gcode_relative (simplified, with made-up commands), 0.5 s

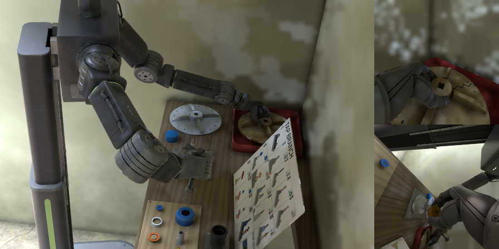R 350 -184 170, 50 51 -70, -69 73 4, 22, tips 13 21 104, 20 54 106, 5 56 105, -9 36 47, -18 35 42. L 679 170 60, 49 -49 -73, -71 -70 -1, 30, tips 15 -9 105, 14 -65 105, 5 -38 53, -9 -36 47, -18 -35 43. Base. Camera 93 -1470 1279, 14 79 -59, 99 -13 6

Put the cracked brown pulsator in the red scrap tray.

T1 G91 G1 X0.0 Y0.0 Z0.0 A0.0 B0.0 C0.0 S6.9
T2 G91 G1 X0.7 Y-0.5 Z-22.5 A0.0 B0.0 C0.0 S16.5
T2 M100 (thumb) -2.8 32.3 7.1
T2 M100 (index) -1.9 -30.5 9.9
